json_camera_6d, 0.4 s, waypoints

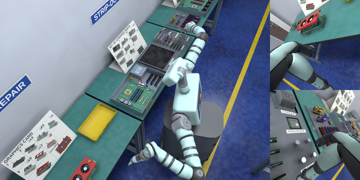R 492 -539 2138, 6 59 80, -2 -80 59, 81, tips 13 -10 103, 18 88 104, 4 89 105. L 13 465 1397, 6 59 80, 96 -27 12, 81, tips 13 10 103, 18 -89 104, 3 -90 105. Base. Camera 1511, -6 -59 -80
{"right": {"position": [0.492, -0.539, 2.138], "rotation": [-0.998, 0.054, 0.041, -0.019, -0.805, 0.593], "gripper": 0.081, "thumb": [0.013, -0.010, 0.103], "index": [0.018, 0.088, 0.104], "middle": [0.004, 0.089, 0.105]}, "left": {"position": [0.013, 0.465, 1.397], "rotation": [-0.285, -0.758, 0.586, 0.956, -0.266, 0.121], "gripper": 0.081, "thumb": [0.013, 0.010, 0.103], "index": [0.018, -0.089, 0.104], "middle": [0.003, -0.090, 0.105]}, "base": [0.000, 0.000, 0.000]}

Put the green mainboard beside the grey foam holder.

{"right": {"position": [0.466, -0.546, 2.113], "rotation": [-0.974, 0.211, -0.082, -0.218, -0.777, 0.591], "gripper": 0.075, "thumb": [0.013, -0.005, 0.104], "index": [0.018, 0.084, 0.105], "middle": [0.004, 0.083, 0.105]}, "left": {"position": [0.013, 0.465, 1.396], "rotation": [-0.285, -0.759, 0.585, 0.956, -0.267, 0.120], "gripper": 0.081, "thumb": [0.013, 0.010, 0.103], "index": [0.018, -0.089, 0.104], "middle": [0.003, -0.090, 0.105]}, "base": [0.000, 0.000, 0.000]}
